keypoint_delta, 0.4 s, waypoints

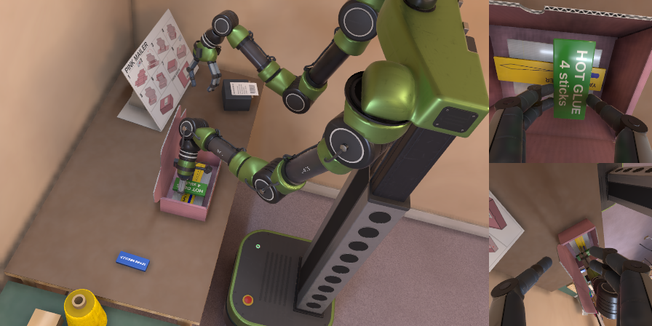R 8 1102 1180, 1 88 -47, 85 -26 -46, 55, tips 0 -36 145, 12 36 146, -12 36 147. L -24 1299 880, -1 100 2, -19 2 -98, 44, tips 0 31 144, 12 -31 146, -12 -30 146. Base. Camera 1372, 11 79 61, 99 -14 0

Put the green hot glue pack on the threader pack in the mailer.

R500500500497501502504499498t500500500i500500500m500500500 L499531501507499512501500483t500474491i500521494m500521494 B500500500
